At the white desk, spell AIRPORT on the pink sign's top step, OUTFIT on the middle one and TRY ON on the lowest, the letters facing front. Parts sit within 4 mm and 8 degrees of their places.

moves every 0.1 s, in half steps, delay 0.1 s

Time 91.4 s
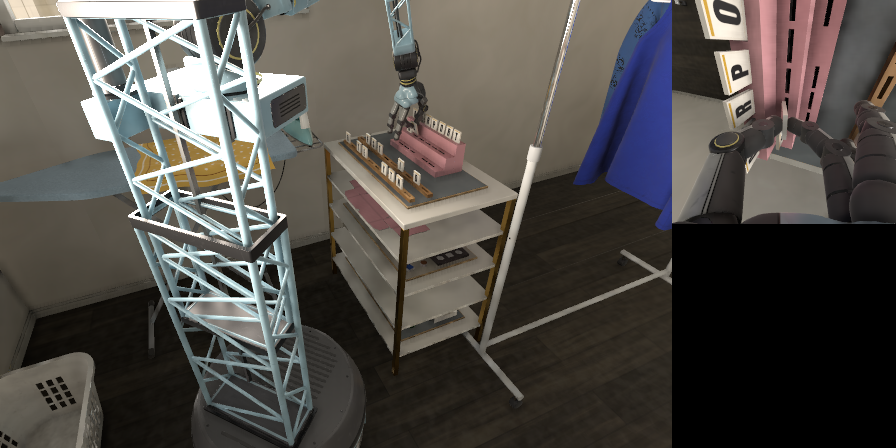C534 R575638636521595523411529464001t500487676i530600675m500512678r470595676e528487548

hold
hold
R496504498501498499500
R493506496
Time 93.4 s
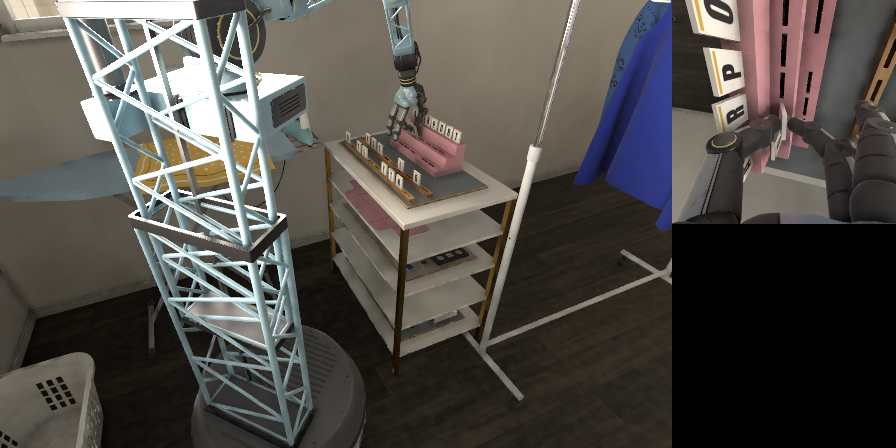C534 R575641636519598510410521463008t500484676i530600675m500515678r470595676e528494551

R492464494i500503498r500504498
R479464492t500497501i500509494m500503500r500511494e483458499
R461470490498500504500i500514491r500517491
R435492484495500510500i500516489r500516490
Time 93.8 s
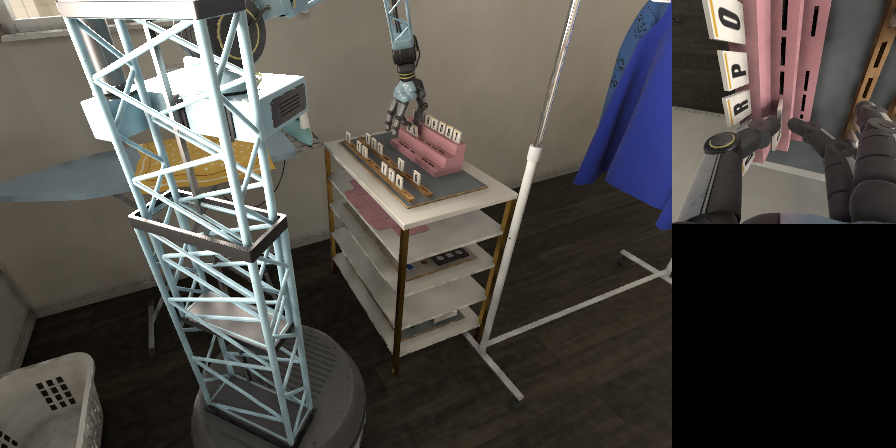C534 R573635635519598511410522463009t500483675i530602673m500515678r470599674e526488550

R419512481491502514500t500498500i500515489r500515490
R407530477488502519500i500512491r500513490
R404540480488500522500
R413548480489500521500i500504497r500506495
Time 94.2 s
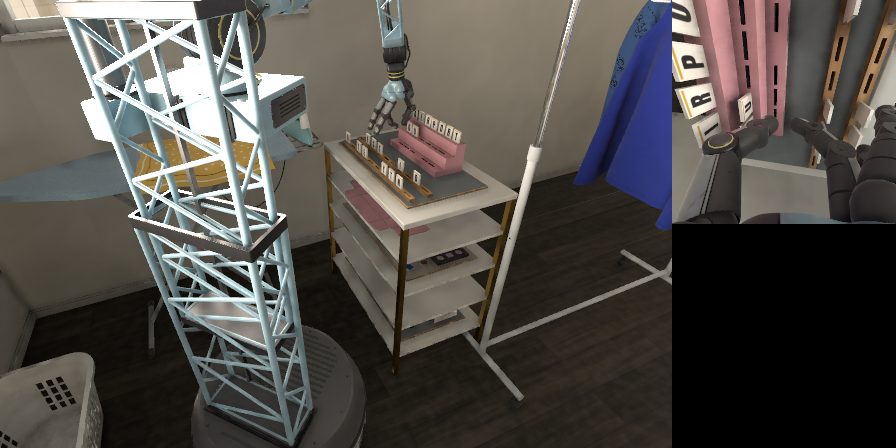C534 R558636631511599506408512463014t500480676i530620661m500518678r470618662e524484551

R428554482492500515500i500501499
R448550489r500502498
R469540493i500501499
R486524497499500501500i500502498
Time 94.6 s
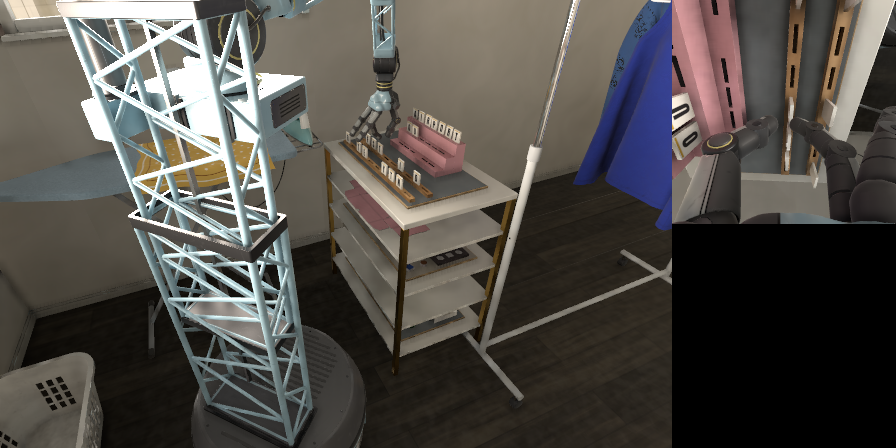C534 R544645627501600501407501463015t500480676i530624658m500518678r470623658e525490552

hold
R500502500
hold
Ri500503497
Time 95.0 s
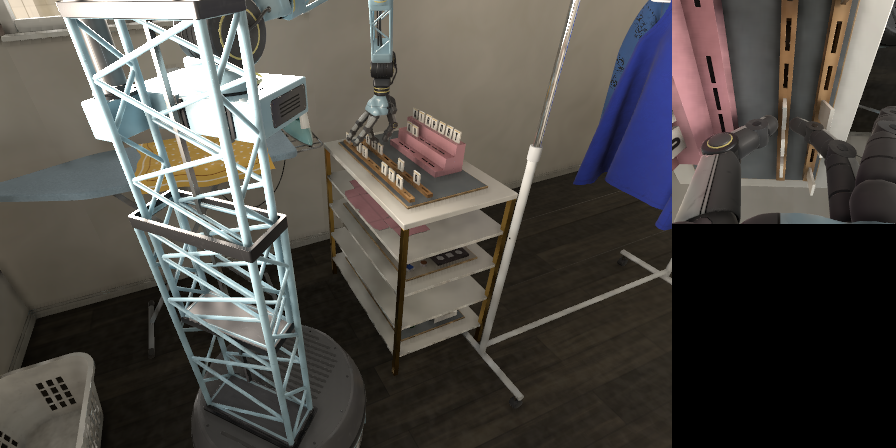C534 R541649627500600500407500463015t500480676i530623659m500518678r470624657e524492554

R500502500
R500512500
R500522500t500502500i500502498m500497500
R500528500t500505500m500494500
